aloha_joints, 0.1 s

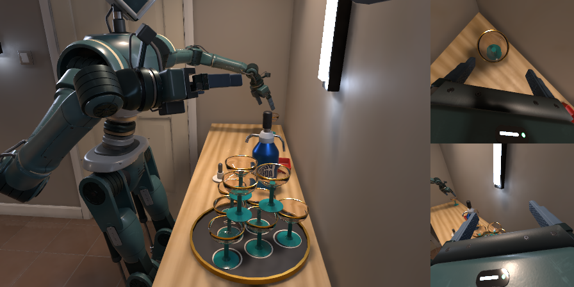R joints -7 58 45 108 -55 66 -59, 418 -396 480, 68 73 -7, 71 -64 28, 110. L joints 71 80 -85 74 -107 53 37, 480 645 178, 36 28 -89, 60 -80 -1, 110. Torso joints 485. Base. Camera 531 -945 588, -19 91 -37, 98 20 -1
[1.232, 1.400, -1.484, 1.285, -1.860, 0.922, 0.652, 1.00, -0.128, 1.017, 0.790, 1.881, -0.953, 1.156, -1.024, 1.00, 0.485, 0.000, 0.000, 0.000]

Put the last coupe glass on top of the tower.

[1.184, 1.306, -1.485, 1.061, -1.805, 0.850, 0.591, 1.00, -0.127, 1.017, 0.790, 1.881, -0.952, 1.156, -1.024, 1.00, 0.485, 0.000, 0.000, 0.000]
